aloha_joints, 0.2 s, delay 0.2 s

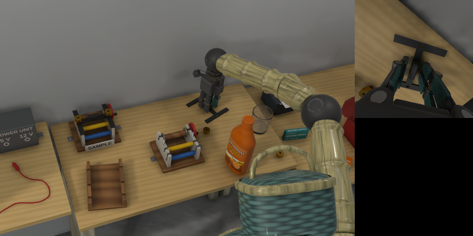R joints 105 3 54 55 -56 -71 -2, 950 57 25, 1 0 -100, 68 -74 0, 36. Torso joints 548. Camera -385 256 1356, 68 -4 -73, 3 -100 8
[1.830, 0.060, 0.934, 0.959, -0.980, -1.245, -0.027, 0.32, 0.548]

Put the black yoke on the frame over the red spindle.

[1.829, 0.058, 0.934, 0.958, -0.979, -1.245, -0.027, 0.08, 0.548]
